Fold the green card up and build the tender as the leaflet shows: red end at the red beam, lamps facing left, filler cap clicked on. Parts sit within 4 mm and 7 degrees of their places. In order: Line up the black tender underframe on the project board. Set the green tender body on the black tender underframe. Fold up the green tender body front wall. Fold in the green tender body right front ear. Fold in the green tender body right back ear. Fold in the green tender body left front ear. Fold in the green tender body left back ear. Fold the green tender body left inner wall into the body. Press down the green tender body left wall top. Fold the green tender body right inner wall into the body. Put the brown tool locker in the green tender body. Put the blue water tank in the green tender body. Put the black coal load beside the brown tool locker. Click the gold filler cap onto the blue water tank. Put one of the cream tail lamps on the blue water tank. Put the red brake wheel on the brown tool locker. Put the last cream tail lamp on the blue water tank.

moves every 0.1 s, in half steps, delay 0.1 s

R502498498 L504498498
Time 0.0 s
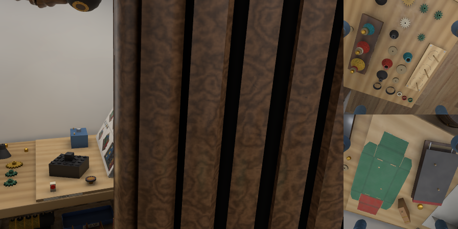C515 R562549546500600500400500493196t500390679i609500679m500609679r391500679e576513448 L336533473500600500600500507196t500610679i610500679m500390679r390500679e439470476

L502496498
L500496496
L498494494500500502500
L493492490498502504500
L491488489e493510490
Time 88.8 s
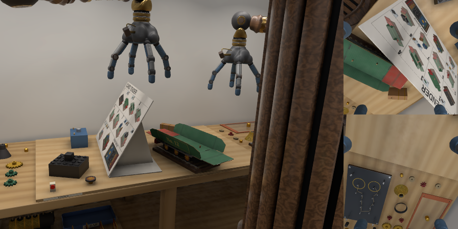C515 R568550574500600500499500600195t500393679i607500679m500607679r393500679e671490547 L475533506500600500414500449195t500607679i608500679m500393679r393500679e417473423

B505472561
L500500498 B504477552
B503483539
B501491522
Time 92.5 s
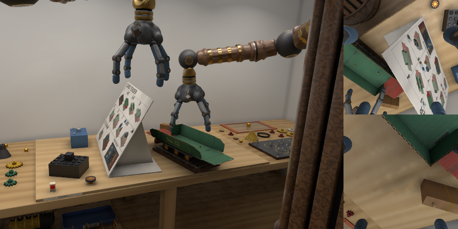C515 R530591567511599509437499577195t500393679i607500679m500607679r393500679e627501557 L481533494500600500423500437174t500597679i597500679m500403679r403500679e427475406

R545502481e536508503
R547504491e538508503
R544504501e534502504
R536504505
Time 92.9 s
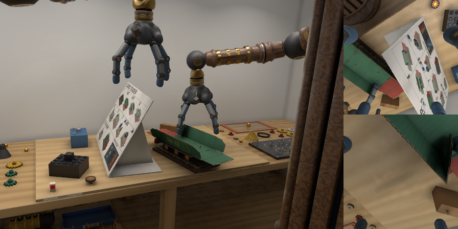C515 R541592564510599509437499577195t500393679i608500678m500607679r393500679e636502558 L482533494500600500423500437174t500597679i597500679m500403679r403500679e427475406

R520502505i499500501
hold
hold
hold
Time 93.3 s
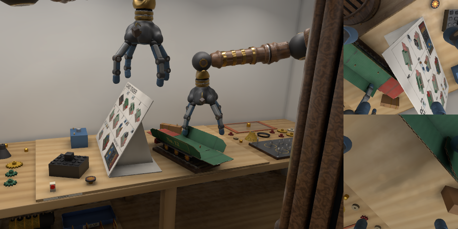C515 R543592564511599509436500577195t500393679i608500679m500607679r393500679e638502558 L481533494500600500423500437174t500597679i597500679m500403679r403500679e427475405

R493494486
R484490473
R477488464
R475486464
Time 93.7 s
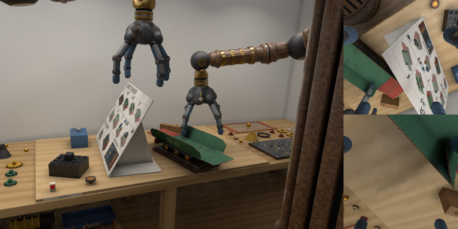C515 R540591561511599509437500577195t500393679i608500679m500607679r393500679e635502558 L482533494500600500423500437174t500597679i597500679m500403679r403500679e427475406

R482474473
R487460483e480482505
R485452489500502500500e476474508
R473452490500506498500e460476503
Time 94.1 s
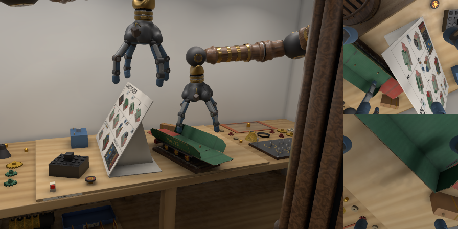C515 R536584556511599509437500577195t500393679i607500679m500607679r393500679e630499559 L481533494500600500423500437174t500597679i597500679m500403679r403500679e427475406

R445466488504514494500e421482490
R419482484505520490500e386486474
R404490479507522489500e367488459
R404490479507522489500e370484451
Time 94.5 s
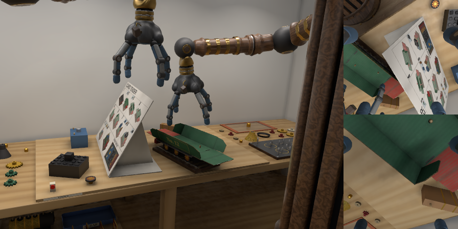C515 R522578553518598510446501584195t500393679i607500679m500607679r393500679e609495554 L482533494500600500423500437174t500597679i597500679m500403679r403500679e427475406

R420498482508520493500e388490450
R443510488506514496500e417496454
R474532496504508498500e451510465
R496548502e480520477
